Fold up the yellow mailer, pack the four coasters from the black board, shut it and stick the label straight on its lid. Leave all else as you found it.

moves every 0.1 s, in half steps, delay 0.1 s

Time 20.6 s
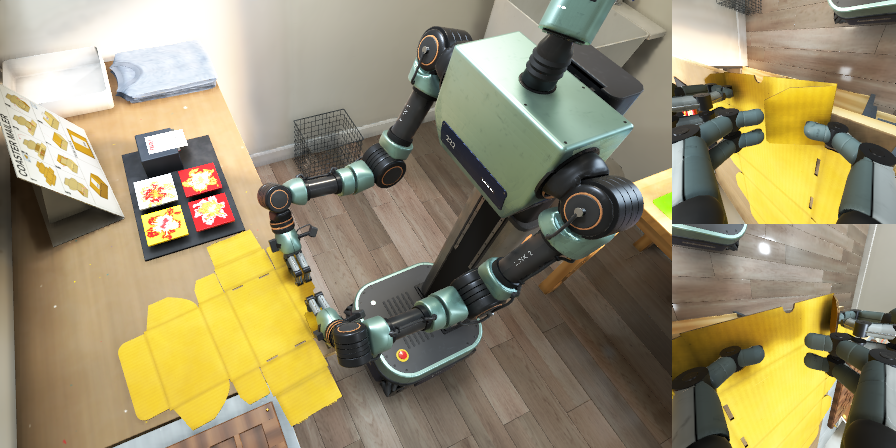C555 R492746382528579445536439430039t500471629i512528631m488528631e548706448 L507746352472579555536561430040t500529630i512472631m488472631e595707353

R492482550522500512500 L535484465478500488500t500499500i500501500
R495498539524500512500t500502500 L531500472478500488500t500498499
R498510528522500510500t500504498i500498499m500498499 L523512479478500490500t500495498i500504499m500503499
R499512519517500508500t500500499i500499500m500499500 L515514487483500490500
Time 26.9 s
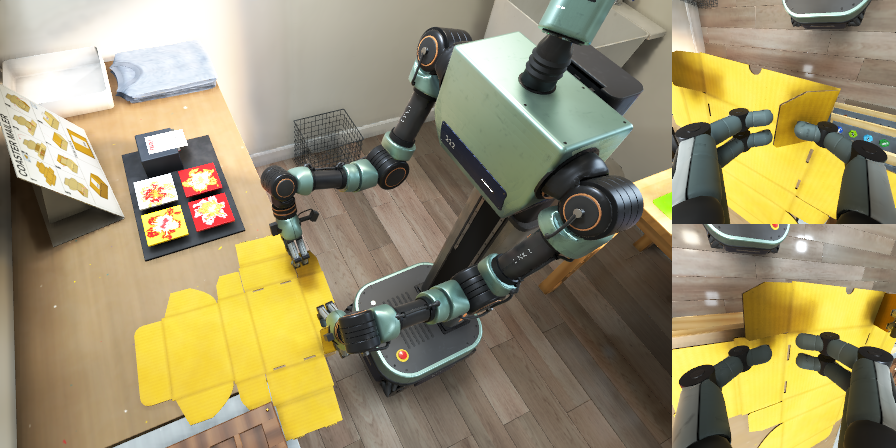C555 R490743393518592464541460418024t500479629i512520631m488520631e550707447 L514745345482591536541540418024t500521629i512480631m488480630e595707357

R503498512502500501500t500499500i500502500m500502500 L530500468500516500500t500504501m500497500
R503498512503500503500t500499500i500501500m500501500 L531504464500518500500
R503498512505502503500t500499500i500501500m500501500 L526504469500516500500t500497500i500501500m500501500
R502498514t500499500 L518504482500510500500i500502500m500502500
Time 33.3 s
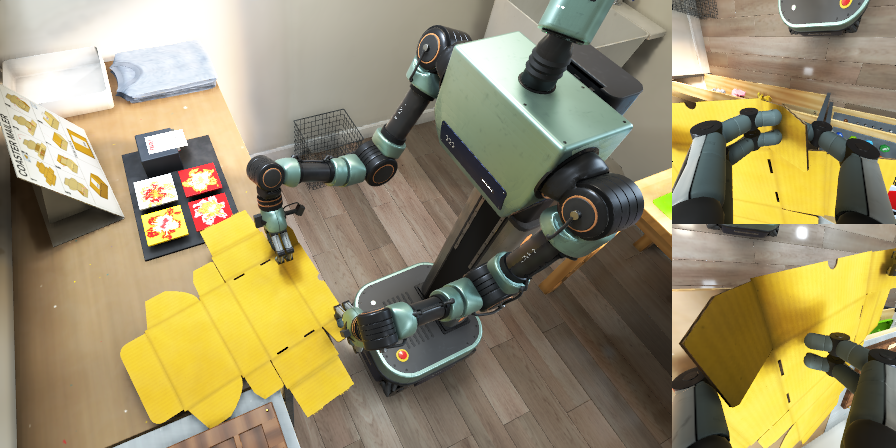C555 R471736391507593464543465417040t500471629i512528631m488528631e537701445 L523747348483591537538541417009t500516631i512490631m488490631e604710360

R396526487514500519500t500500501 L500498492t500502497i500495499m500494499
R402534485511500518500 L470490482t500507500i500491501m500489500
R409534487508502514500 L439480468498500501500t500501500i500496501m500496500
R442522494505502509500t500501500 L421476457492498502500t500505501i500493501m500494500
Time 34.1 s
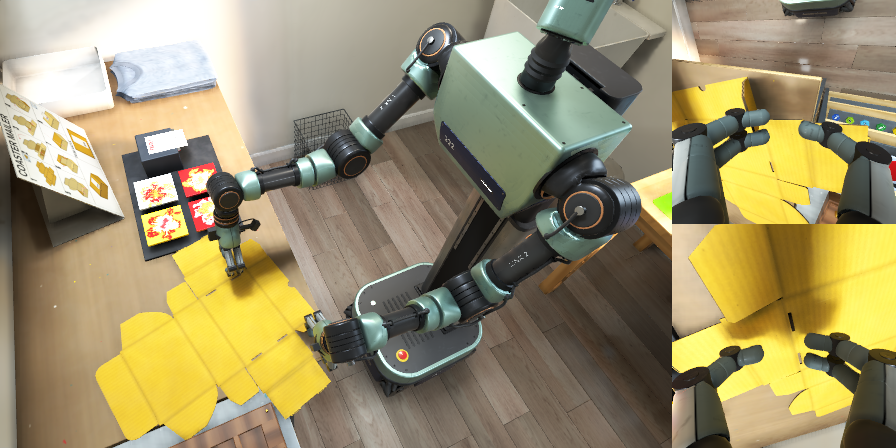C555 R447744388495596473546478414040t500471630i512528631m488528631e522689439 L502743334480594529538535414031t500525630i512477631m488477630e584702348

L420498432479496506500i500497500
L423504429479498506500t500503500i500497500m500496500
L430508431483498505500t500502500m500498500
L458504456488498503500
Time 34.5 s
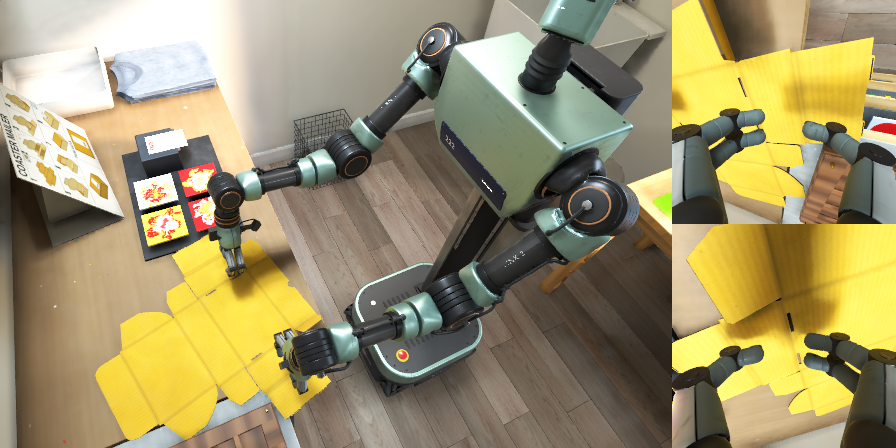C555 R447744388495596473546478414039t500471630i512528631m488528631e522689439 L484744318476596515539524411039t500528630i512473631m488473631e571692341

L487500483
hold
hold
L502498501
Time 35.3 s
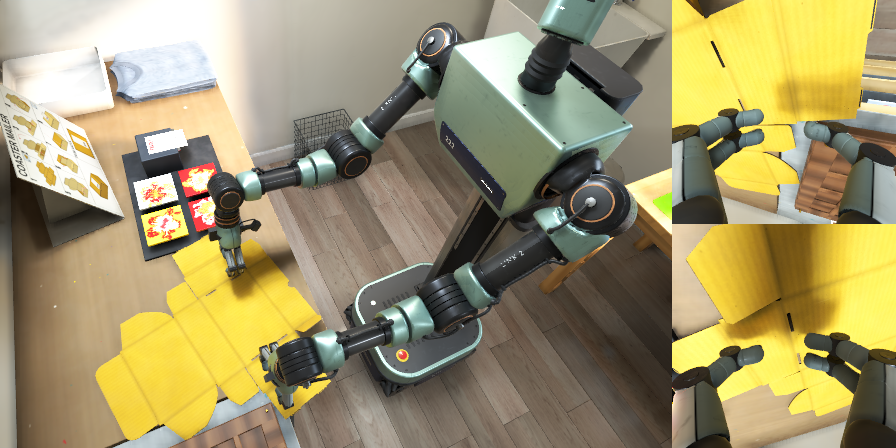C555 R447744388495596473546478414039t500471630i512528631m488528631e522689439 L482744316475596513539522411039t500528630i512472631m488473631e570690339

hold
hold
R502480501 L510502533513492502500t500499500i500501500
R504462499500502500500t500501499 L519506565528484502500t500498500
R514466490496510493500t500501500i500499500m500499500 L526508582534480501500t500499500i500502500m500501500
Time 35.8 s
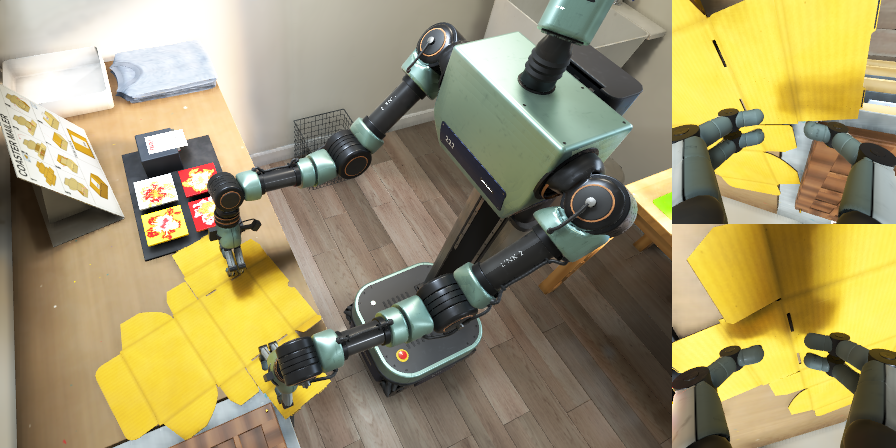C555 R447742388495596473546478414039t500471630i512528631m488528631e522689439 L482745320474595517542527413039t500528629i512473631m488473631e572693342

R526484482493520483500i500499500m500499500 L526506582534480501500i500501500m500501500
R531496478493524477500t500502499i500498499m500498499 L529508577530484502500t500498499i500502499m500502499
R531496476493524477500t500501500i500498500m500498500 L536510575526486503500t500497500i500503500m500503500
R530496475494524479500t500501500 L547510569517490501500t500498499i500502499
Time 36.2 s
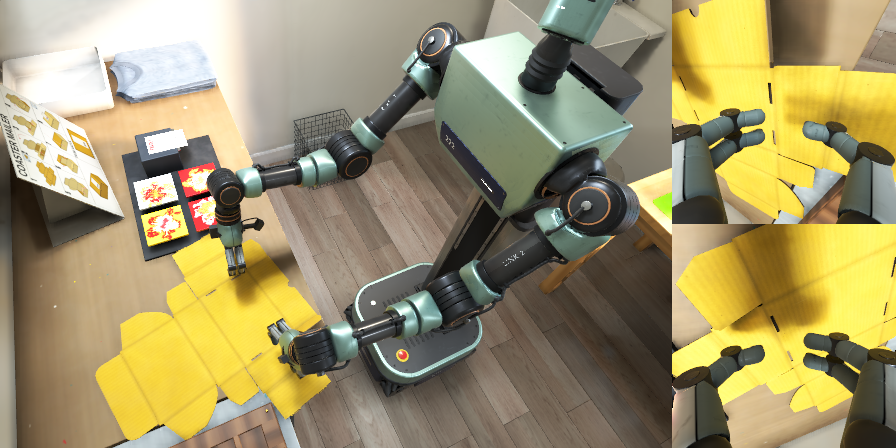C555 R452739384502595469531470410037t500473629i512526630m488526630e522688438 L488747337470589534552545428036t500526629i512474630m488474630e580700348

R533496476494524479500t500501500 L558508564510496499500t500495498i500505499m500505499
R533496476491524478500i500499500m500499500 L561504557506500500500t500497500i500504500m500505500
R533498478491526478500t500502500i500499500m500499500 L555502546i500504501m500505500
R533498476493526477500t500501500i500498500m500498500 L538502529502500501500t500498502i500504501m500504501
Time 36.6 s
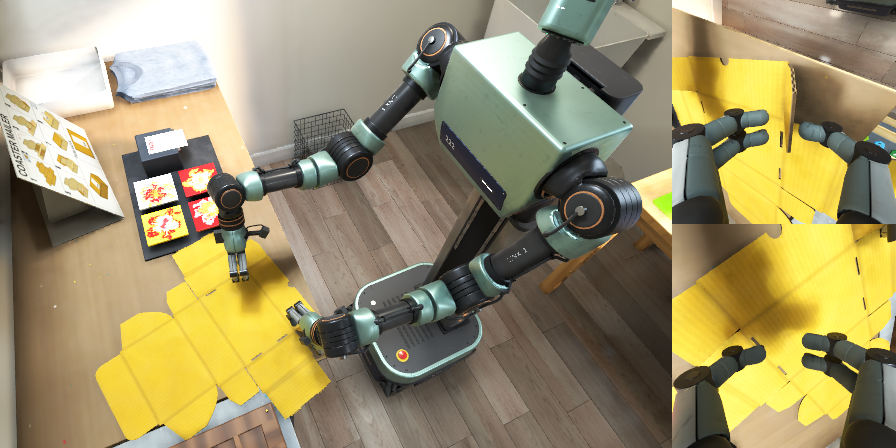C555 R458738378511592463509462408034t500474629i512525630m488525630e523688437 L499748349468586540554551433027t500522628i512479630m488479630e592706359

R531498476493524477500t500502500 Lt500498501i500505501m500504501
R530498475492524479500 Lt500497500i500505500m500504500
R533498476491526478500t500502500i500499500m500499500 L500498500t500496500i500505500m500505500
R533496476491526478500i500499500m500499500 Lt500496500m500504500
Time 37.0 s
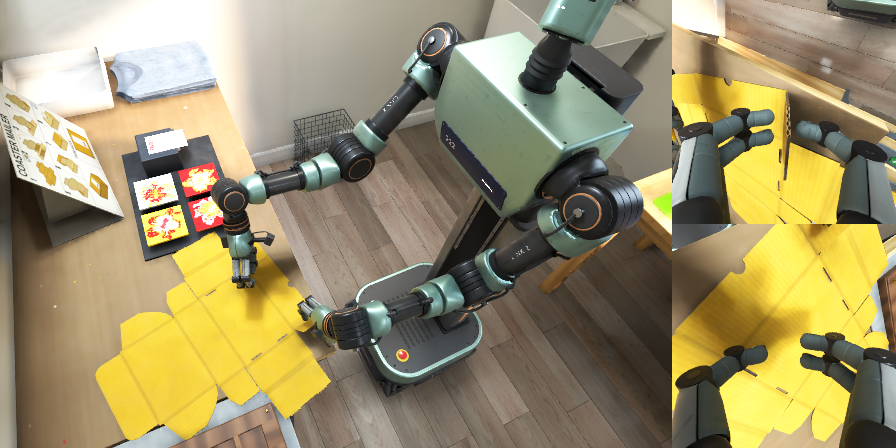C555 R464738373518588456486458410031t500476629i512523630m488523630e525690436 L502749352468586540554551433019t500520630i512484631m488484631e593707360

R533496478493526477500i500498500m500498500 Lt500496500i500505500m500505500
R531496478494524479500 Lt500496500m500504500
R533496476492524479500t500502500 Lt500496500i500505500m500505500
R533498476492524479500t500502499i500499500m500499500 Lt500496500i500505500m500505500
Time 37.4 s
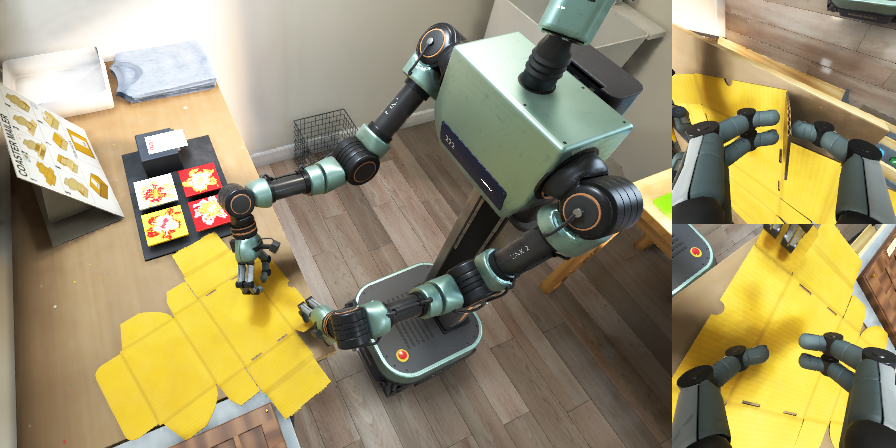C555 R471738368523582448463458417028t500477629i512522630m488522630e528692436 L502749352468586540554551433009t500515630i512489631m488489631e593707360

R533498476493524477500t500502500i500499500m500499500 Lt500496500i500505500m500505500
R533498478493524477500t500501500i500499500m500499500 Lt500496500i500505500m500505500
R533496476491526478500t500501500i500498500m500498500 L506498500500502500500t500495500
R533498478492526479500 L521498494498506499500t500497497i500503498m500503498
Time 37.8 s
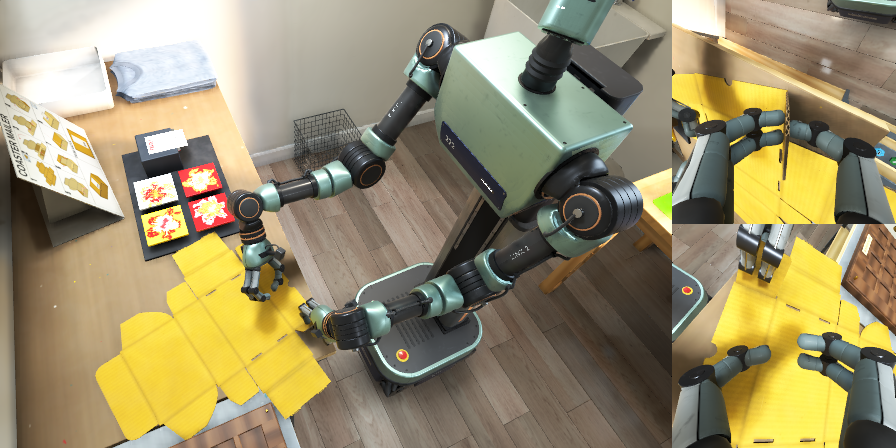C555 R477738363525576440443461428025t500479629i512521630m488521630e533696436 L502749352468586540554551433000t500511630i512494631m488494631e593707360

R533496476492524479500t500502500 L538498487498512499500t500492493i500507495m500507495
R533498476493524477500i500499500m500499500 L545498483498514501500t500487489i500512491m500511491
R533498476493524477500i500499500m500499500 L544498481498516501500
R533498476491522476500t500501499i500499500m500499500 L545500483500516500500t500486491i500512493m500511493
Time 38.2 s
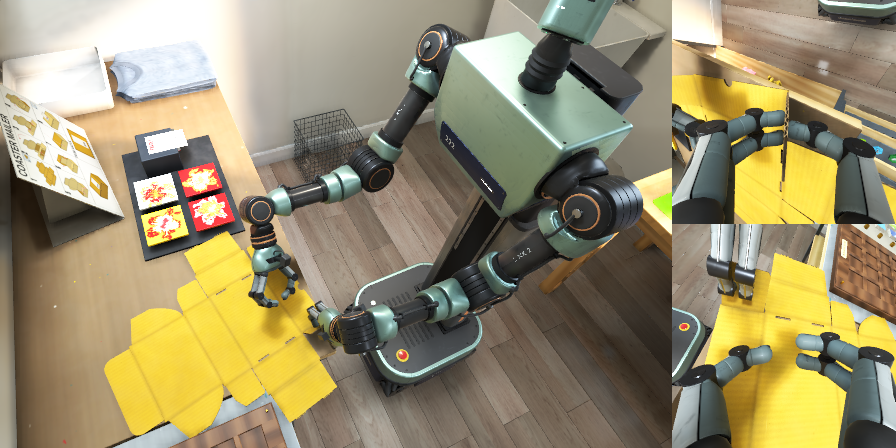C555 R484737357525568431425468441022t500480629i512519630m488519630e539699436 L509749349472586541549550429000t500510629i512495630m488495630e598708357

R531498478490520474500t500499500i500500501m500500501 L545498483500516500500
R519498488493512483500t500502500i500498500m500498500 L544498485500514500500
Rt500504499i500496499m500496499 L544498487500512500500t500487491
Rt500501500i500499500m500499500 L547498488500512500500
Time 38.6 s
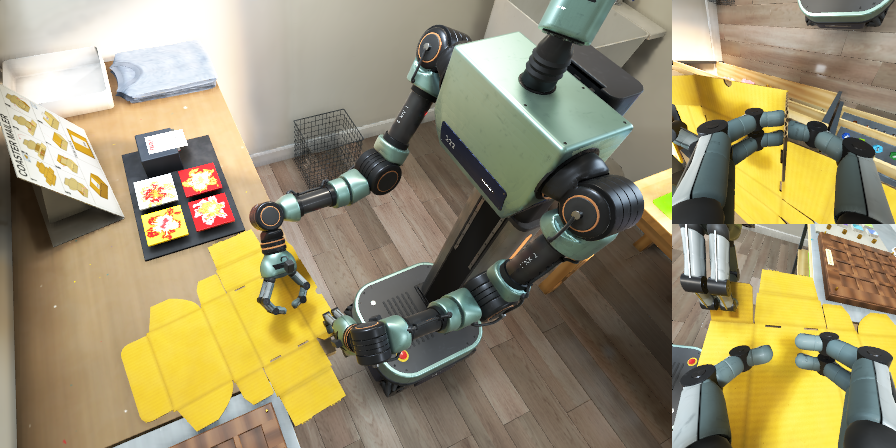C555 R488737353526561425415477452020t500481629i512518630m488518630e543700436 L518749345476587544541550424000t500509629i512495630m488495630e604710352

L545498491500510500500
Rt500498501 L528498496500506500500
hold
Ri500501500m500501500 L502498501
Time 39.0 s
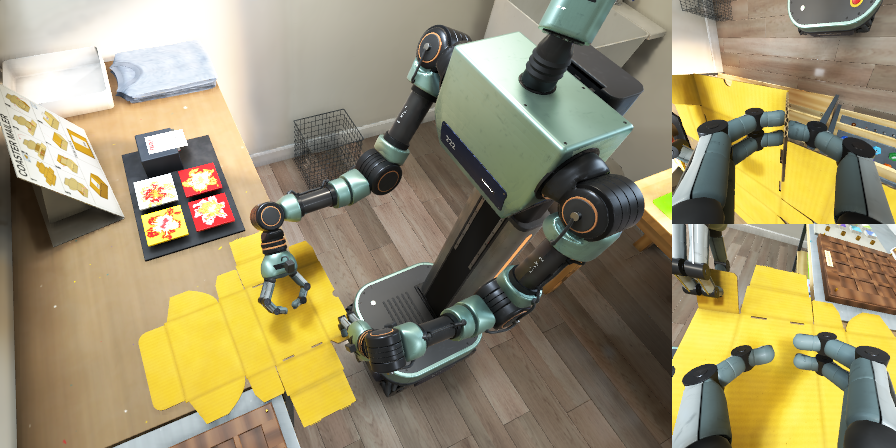C555 R488737353526561425415477452019t500481629i512517630m488517630e543700436 L526749344479587545537550422000t500509629i512495630m488495630e609711350

hold
hold
hold
R502496501
hold
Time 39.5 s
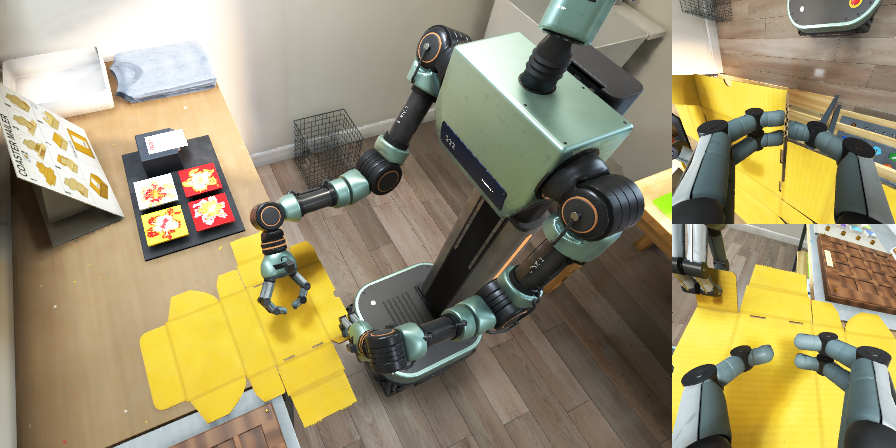C555 R488737353526561425415477452020t500481629i512518630m488518630e543700436 L526749344479587545537550422000t500509629i512495630m488495630e609711350

hold
hold
R503530503501500502500 L499498504
R505560503501502504500 L500498506
R506568505 L500498508
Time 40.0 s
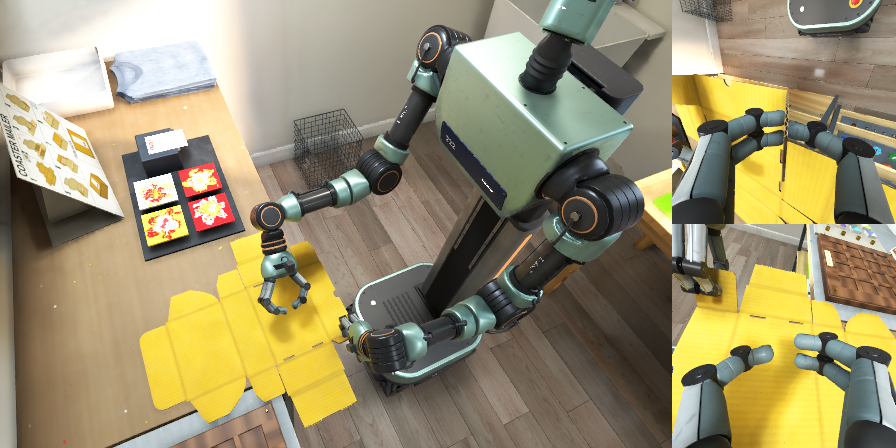C555 R489743353525561425416476452020t500481629i512518630m488518630e543701437 L525749344479587545537550422000t500509629i512495630m488495630e609711351

R506554505501502502500 L500498508t500490494i500510494m500509495
R506544505 Lt500496498i500504498m500503498
R507536504 L501498504t500501500i500499500m500499500
R507530504501500502500 Lt500502500i500498500m500498500
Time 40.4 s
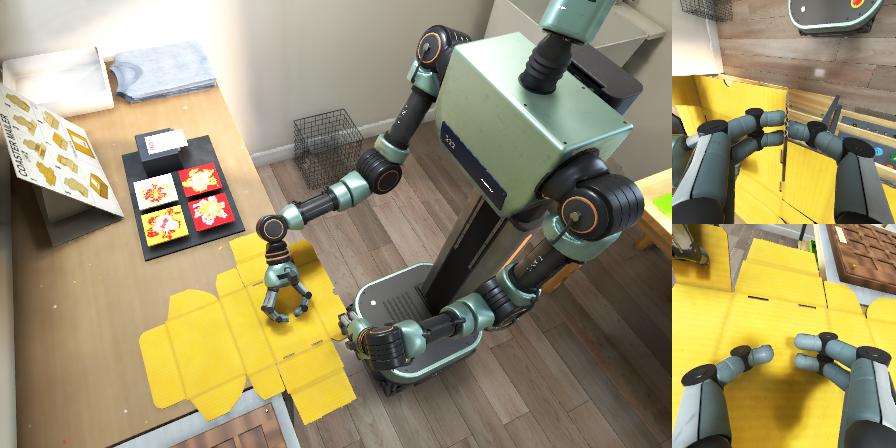C555 R490752354524562425415476453020t500481629i512518630m488518630e543701438 L525749345479587545537550422000t500510629i512494631m488494630e609711352

R508534506 Lt500500499i500500499m500500499
R508536506 Lt500501499i500499499m500499499
Rt500497503 Lt500506500i500492500m500493500
Lt500507500i500490500m500491500
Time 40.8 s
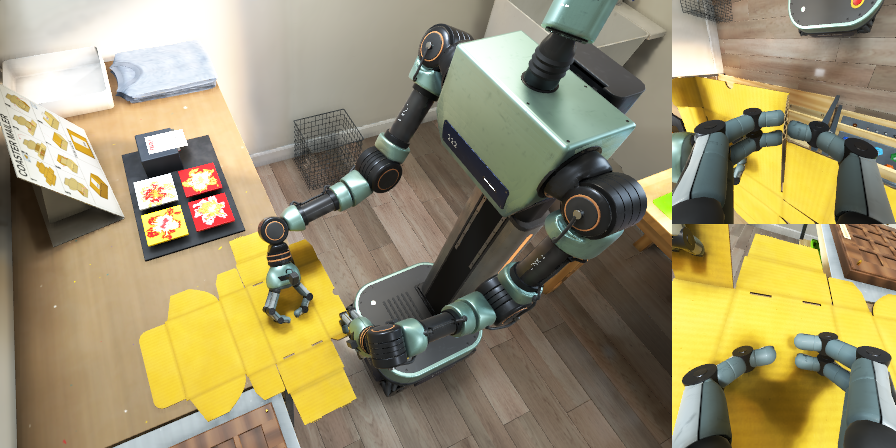C555 R490753354524562425415476453017t500484627i512518630m488519630e542700437 L526748346479587545536550421003t500512629i512492630m488493630e609710352

Rt500495504 Lt500504501i500493501m500493501
Rm500499501 Lt500500501i500498500
Rt500494505 Lt500501500i500498500m500497500
Rm500499501 Lm500498500
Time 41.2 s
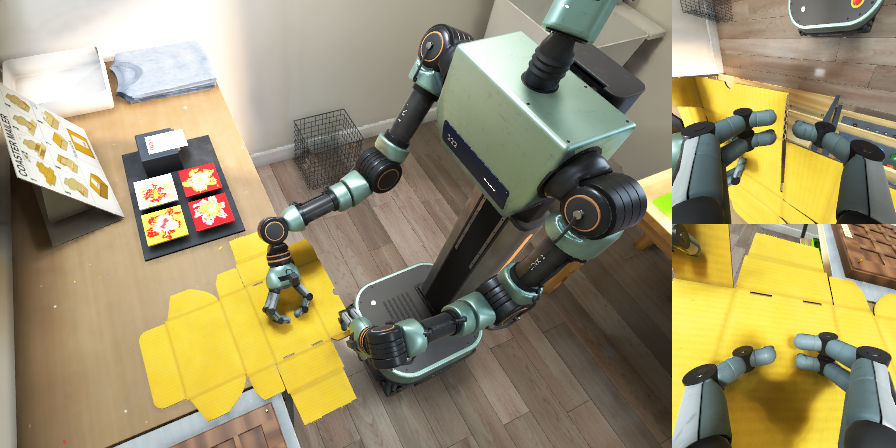C555 R490753354525562426415476452018t500483628i512518630m488518630e542700437 L526748345479587545536550421018t500518629i512483631m488484630e609711352

Rt500493505m500499501 Lm500498500
hold
L498498499t500502500i500498500m500497500
Rt500493504 L492488502502500499500i500498500m500498500
L487476506504500501500t500504500i500496500m500497500
Rt500492505 L486470508505498503500m500497500
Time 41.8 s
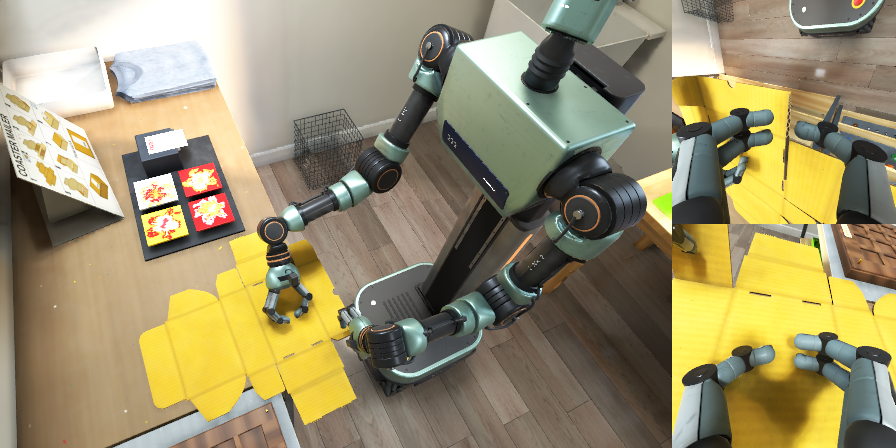C555 R490753354525562426415476452018t500482629i512518630m488517630e542700437 L525746346478586546536551422022t500520629i512481631m488481630e607710352

L486472508505498503500t500504500i500496500m500497500
L481476514509498504500t500504500i500496500m500496500
Rt500492504m500501501 L476484519514500506500
L474494524517500508500t500504500i500496500m500496500
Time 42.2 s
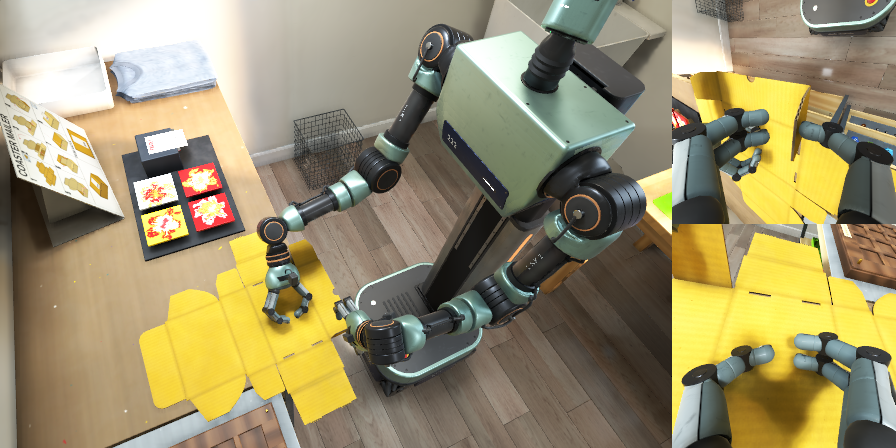C555 R490753354525562426415477452019t500482629i512518630m488517630e541700437 L521741350475581553535558427032t500525629i512476631m488476631e606710352

L474502526514500506500
Rt500492504 L474510526509500504500t500504501i500496500m500496500
Rm500502501 L474516524507500502500t500503501
L477522521
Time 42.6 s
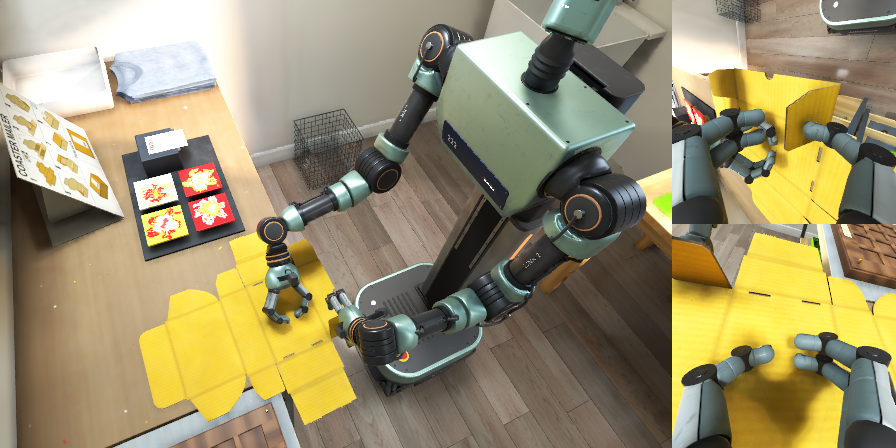C555 R490753354525562426415477452019t500482629i512518630m488517630e541700437 L516743356473577558533564431040t500529630i512472631m488473631e603710354

Rt500491504 L480526516
L483526513t500501500
Rm500502502 L486526508
Rm500503502 L491524505
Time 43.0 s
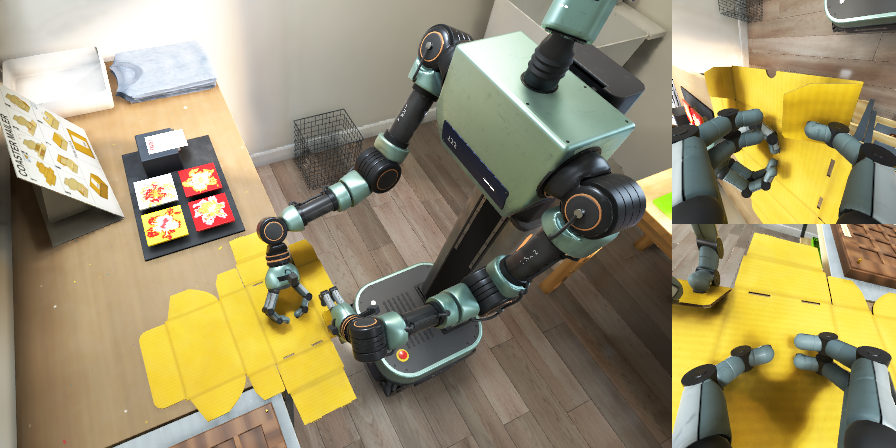C555 R490753354524562426415477452019t500481629i512518630m488517630e541700437 L513748358473577558533564431040t500529629i512472631m488472631e601709357

L496520501
R508536506499500502500 L496518501
L498510499
L503480489498502499500t500503502
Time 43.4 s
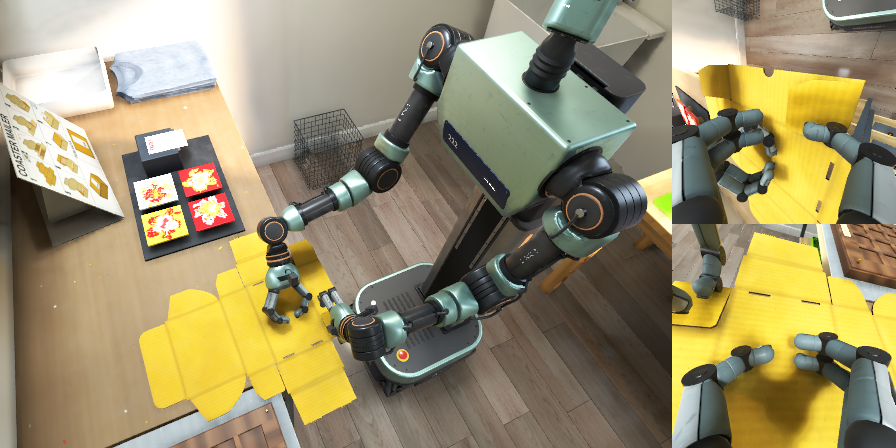C555 R490753354524563426415477453019t500482629i512518630m488518631e541700437 L513748358473578556534563430039t500527628i512472631m488472631e600709357

L507448473491502496500
L505432455482500497500
L500440442477498494500t500499500
Rm500503502 L487462435476500495500
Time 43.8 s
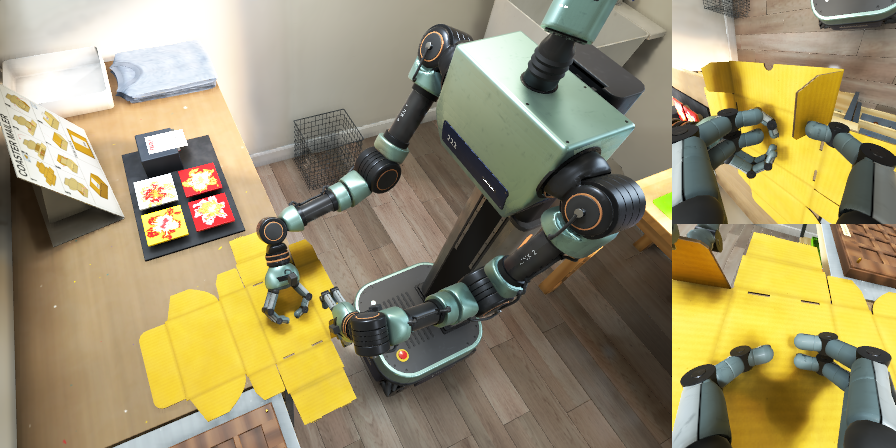C555 R489753354524562426415477453020t500481629i512518630m488517630e541700437 L514737350475585547535553423041t500530630i512472631m488472631e598708354

L473478429474500495500
L457496425474498497500
Rt500492504m500504502 L447508426475498499500
Rt500493504 L438518431477498500500
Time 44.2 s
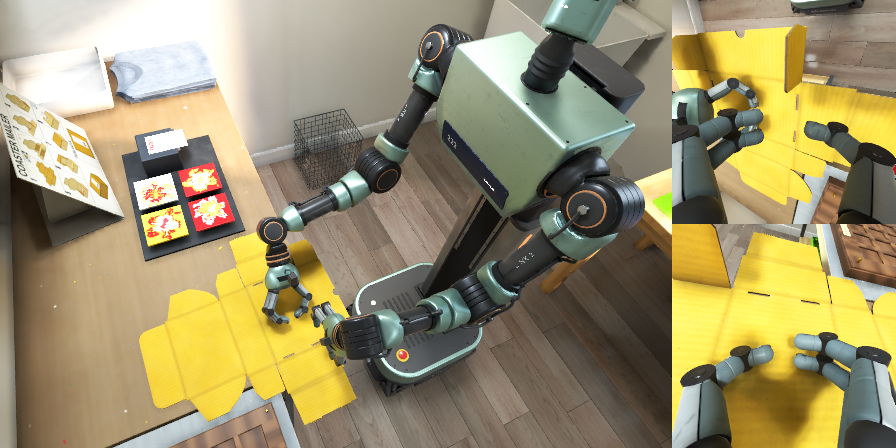C555 R489753354524563426415477453020t500481629i512518630m488517630e541700437 L507735334476592531537538415040t500529630i512472631m488472631e589704348

L432524432479498500500
L429530435481498499500
L430534439482498501500
L427542444484498501500
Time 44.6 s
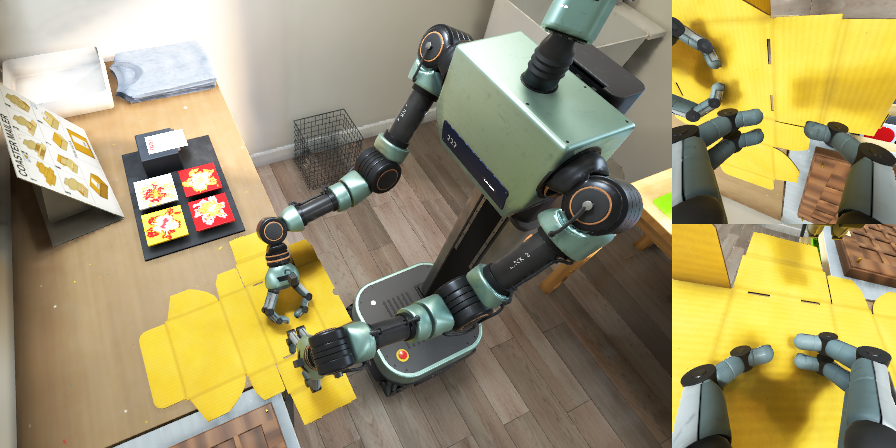C555 R489753354524563426415477453020t500481629i512518630m488518630e541700437 L493741321476595518538526411040t500529630i512472631m488472631e578697342

L430548454485498500500
L452550470490498501500
L476550488
Rt500494503 L491544498
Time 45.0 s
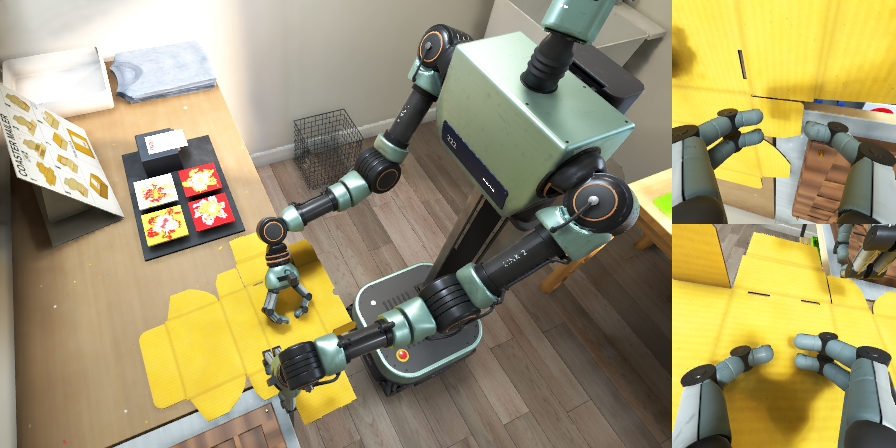C555 R489753354524563426415477453020t500481629i512518630m488518630e541700437 L483752314476597511539520410040t500529630i512472631m488472631e569689338

L496532501498500501500
L498518501
hold
Rt500494504
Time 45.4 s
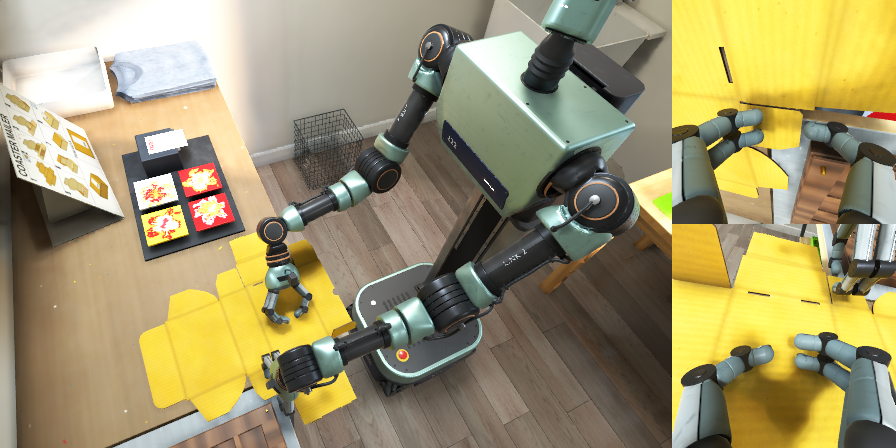C555 R490753354524563426415477453020t500481629i512518630m488518630e541700437 L483755314476597510539519410039t500528629i512472631m488472631e569688338

Lt500501501
L499506502
Rm500502502 L494506508502498499500
L491504513t500502501
L491498513
L495490510501500498500t500501501
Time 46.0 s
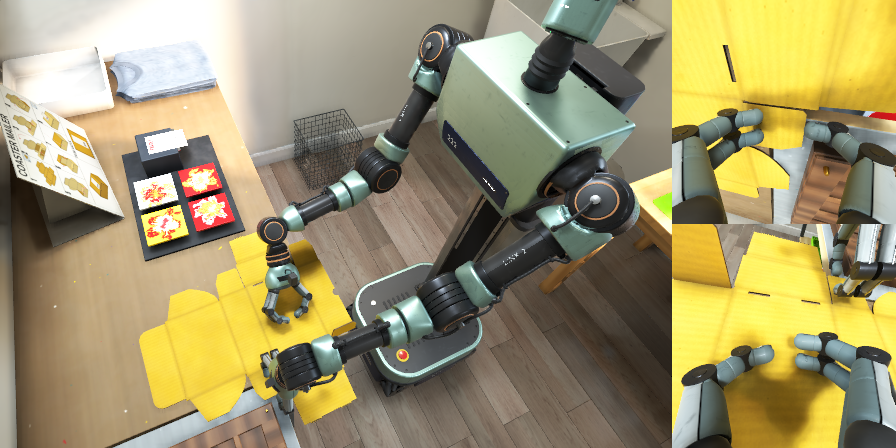C555 R490753354524563426415477453020t500482629i512518630m488519630e541700437 L482754315476597510540519410041t500530629i512472631m488472631e568688339

L496484507502500499500
L497480505504500501500t500497500
L496480507505500503500
L496478507505502503500t500495499
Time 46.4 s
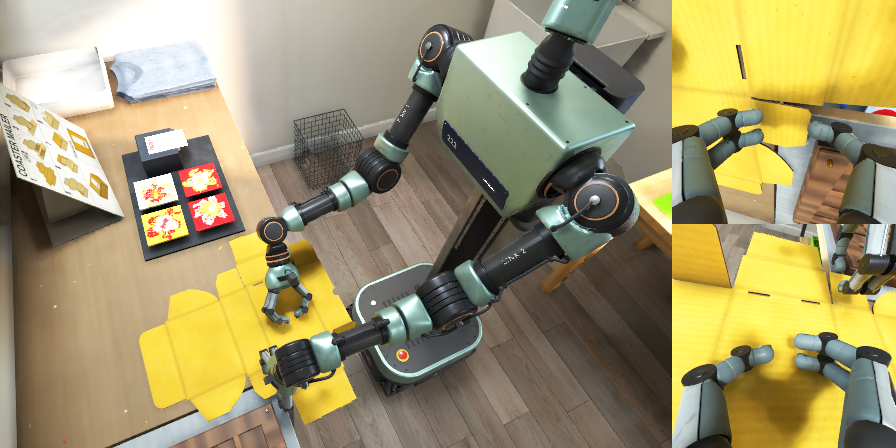C555 R490753354525563426415477453020t500481629i512518630m488518630e541700437 L481751316476596511540520410044t500532631i512472631m488472631e568688339

L493478512506502507500
L492474517512502511500t500494498
Rm500501502 L490474522518506518500
L488476529524508524500t500493498
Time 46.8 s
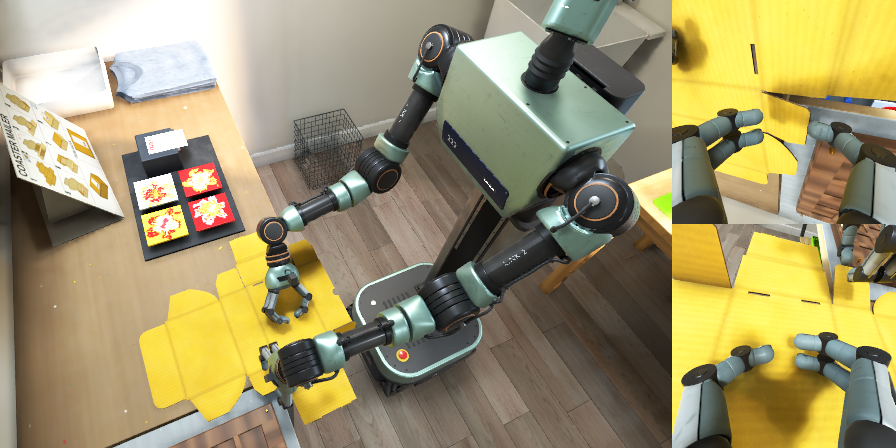C555 R490753354524563426415477453020t500481629i512518630m488518630e541700437 L481746317471594516537527411043t500532630i512472631m488472631e571691339

L484482538527508528500t500493498
L481490547527510528500
Rm500501502 L482500551525510522500t500495501
L483510549522508517500t500499503
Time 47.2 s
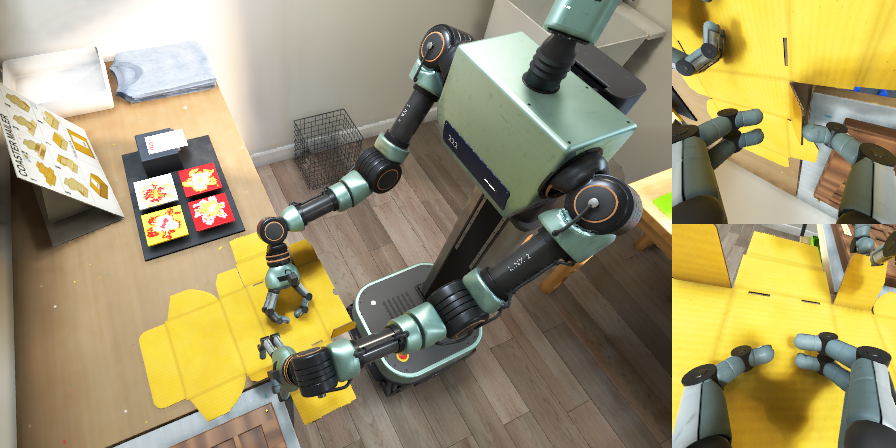C555 R490753354524563426415477453020t500482629i512518630m488518631e541700437 L478740325455583534524548416035t500524626i512472631m488472631e575694338

L480508539517506516500t500501504
L483506534512504513500t500502503
Rm500501502 L486512531509504508500t500503503
L486516529504502505500t500503502
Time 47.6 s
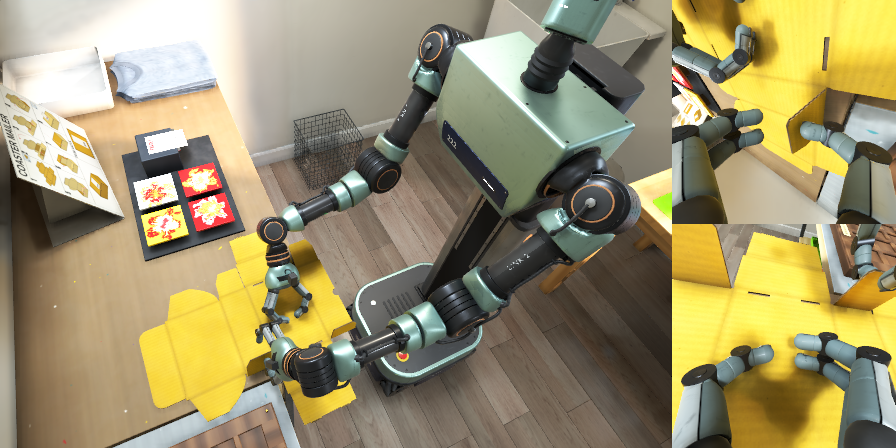C555 R490753354524563426415477453020t500481630i512518630m488518631e541700437 L475741332450575543517557419037t500526630i512472631m488472631e576695340

L485522527t500503501
L488528524t500503500
L490528517502500499500
L493524510
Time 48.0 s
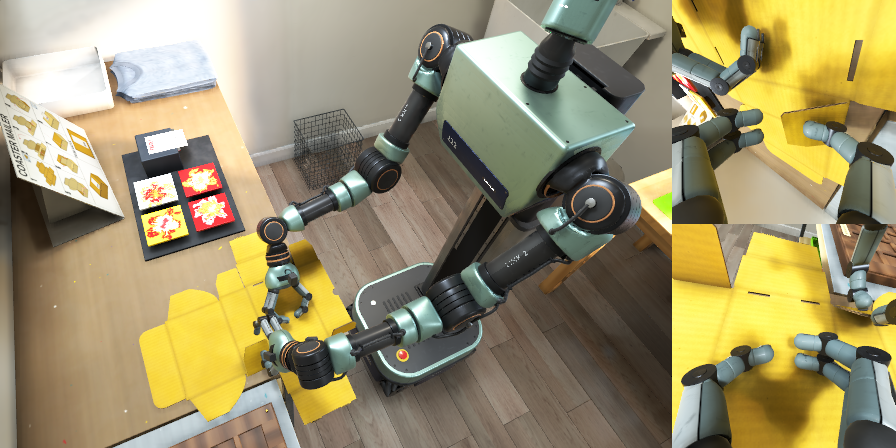C555 R489753354524562426415477453020t500481630i512518630m488518631e542700437 L472746337449574543515558420040t500528630i512472631m488472631e574694342

L495516504
L498506499t500501500
L504478491498500494500
L511450482497498488500t500500499i500501500
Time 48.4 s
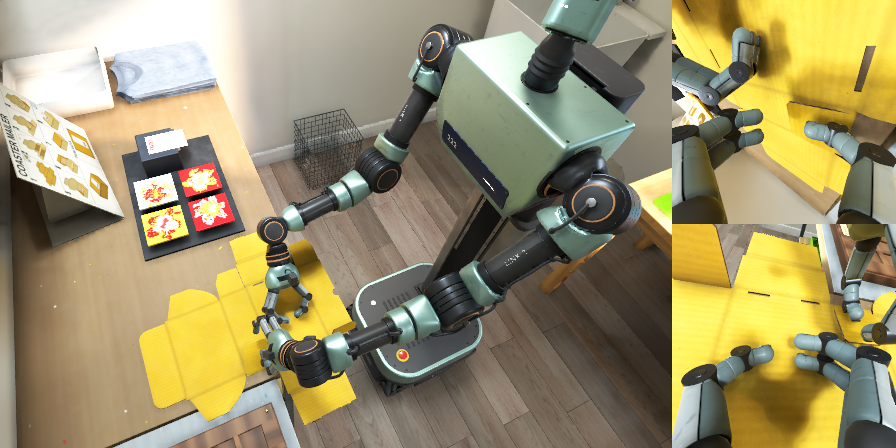C555 R489753354524562426415477453020t500481630i512518630m488518631e541700437 L472747338450575544516558420041t500529630i512472631m488472631e574694342

Rt500495503 L521436479497496484500m500501500
L533440484499496482500t500497500i500503500m500503500
L543448491500498479500t500497499i500502499m500502499
L549458496502500479500t500494498i500504498m500504498
